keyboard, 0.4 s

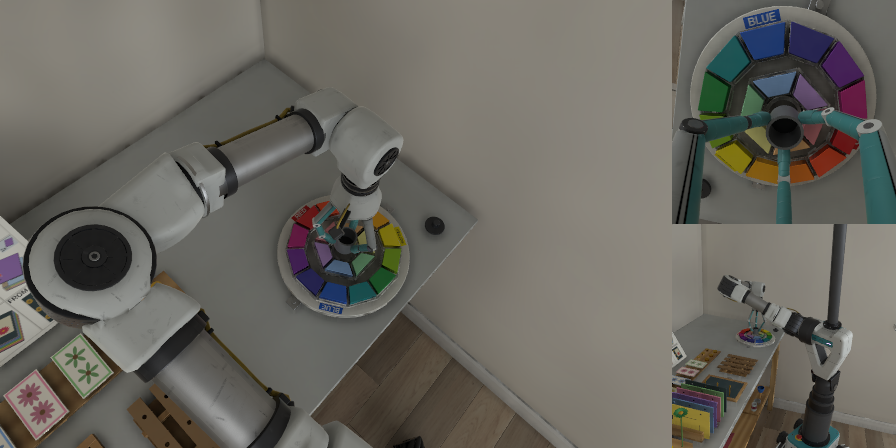R 77 750 360, 0 100 0, -58 0 81, 37, tips 0 -24 200, 22 13 200, -22 13 200. Base. Camera 818, 7 88 46, 100 -7 0

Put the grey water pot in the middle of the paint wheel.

> f5 s1 x15
